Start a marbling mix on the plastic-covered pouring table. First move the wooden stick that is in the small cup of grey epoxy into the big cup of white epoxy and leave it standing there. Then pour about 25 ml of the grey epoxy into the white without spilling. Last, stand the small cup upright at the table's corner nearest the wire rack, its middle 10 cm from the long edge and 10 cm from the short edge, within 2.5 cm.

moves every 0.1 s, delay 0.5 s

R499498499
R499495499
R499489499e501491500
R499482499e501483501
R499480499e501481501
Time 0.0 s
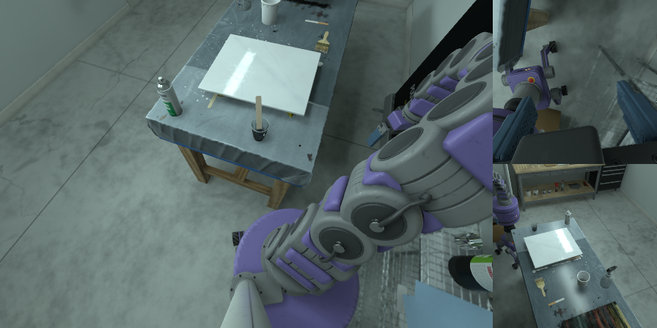C564 R613648343499600499599501513094e587545307

R499485499e501486501
R499492499
R499497498
hold
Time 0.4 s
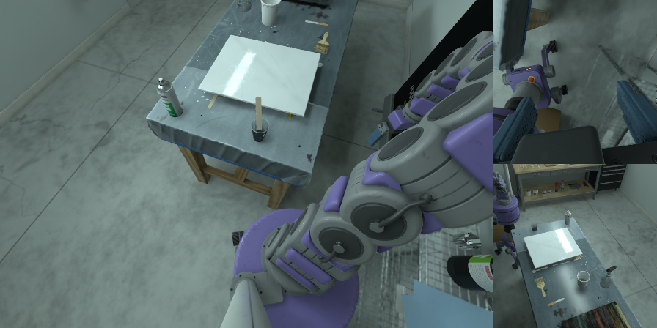C564 R613647343499600499599501513094e587545307

hold
hold
R490499502
R479500506501500500500
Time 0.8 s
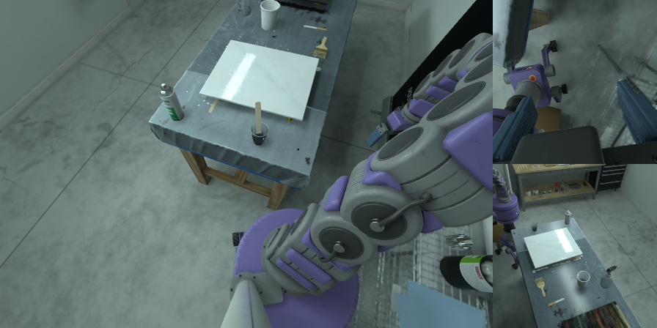C564 R613648343499600499599501513094e587545307

R470501509
R464502510501500500500
R458503512502501500500
R454504514
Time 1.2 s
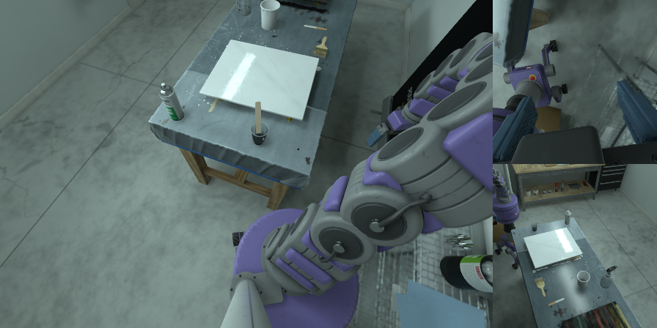C564 R611648344499600499599501513094e586545307

R451504514501500501500
R451503515502500501500
R451503516
R451503515502500501500
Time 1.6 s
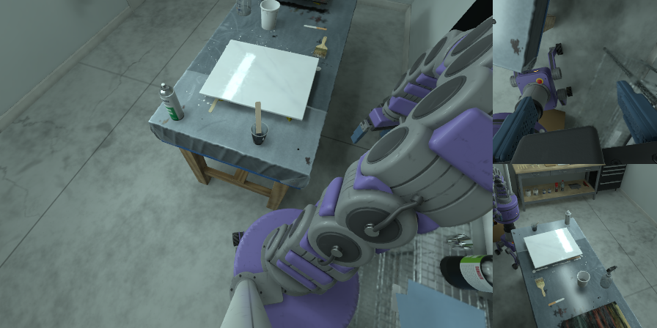C564 R596649349500600501599500513094e576543311

R451503515502500501500
R451503514502501501500
R450503515502501500500
R451503516502500500500
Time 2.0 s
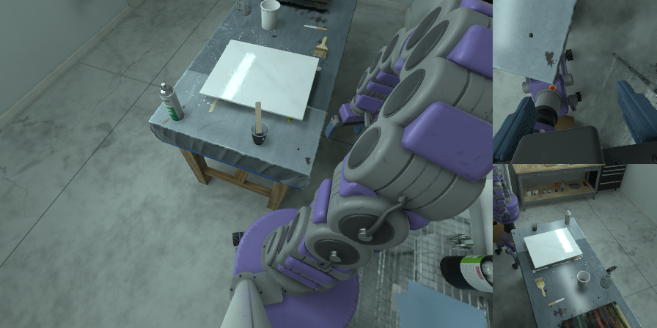C564 R576652356500600503599500512094e562543317

R450503516502500501500
R451503515502500501500
R453503515502500501500
R456503514502500501500
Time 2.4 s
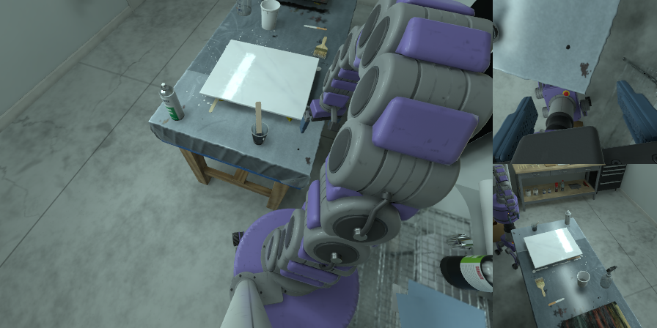C564 R555654363500600505599499511094e546544323

R460503512502500501500
R464503510
R469502509501500501500
R474501508
